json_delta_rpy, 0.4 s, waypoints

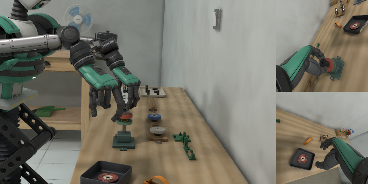R 509 -457 998, 0 0 -100, 94 -35 0, 53, tips 14 13 125, 24 80 126, 6 81 126, -10 40 66, -22 38 59. L 504 -118 938, 0 -1 -100, -86 51 -1, 26, tips 16 -24 124, 24 -65 126, 6 -66 126, -10 -43 56, -22 -42 51. Base. Camera 733 -1432 1282, -14 97 -22, 99 15 4

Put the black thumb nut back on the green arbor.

{"right": {"position": {"x": 0.0, "y": -0.1, "z": 0.1}, "thumb": {"thumb_x": 0.1, "thumb_y": 0.1, "thumb_z": 0.0}, "index": {"index_x": 0.0, "index_y": 0.2, "index_z": 0.0}, "middle": {"middle_x": 0.0, "middle_y": 0.1, "middle_z": 0.0}, "ring": {"ring_x": -0.2, "ring_y": 0.7, "ring_z": -1.6}, "little": {"little_x": 0.2, "little_y": 0.0, "little_z": 0.1}}, "left": {"position": {"x": 0.5, "y": 0.3, "z": -0.7}, "rotation": {"roll": -0.1, "pitch": 0.1, "yaw": 0.2}, "grip": 0.37, "thumb": {"thumb_x": 0.0, "thumb_y": 5.6, "thumb_z": 0.1}, "index": {"index_x": 0.3, "index_y": -6.2, "index_z": -0.1}, "middle": {"middle_x": 0.1, "middle_y": -6.3, "middle_z": 0.2}, "ring": {"ring_x": -0.3, "ring_y": 0.6, "ring_z": 0.0}, "little": {"little_x": 0.8, "little_y": 1.4, "little_z": 1.4}}, "base": {"forward": -0.6, "left": -0.2, "turn_left": 0.0}}
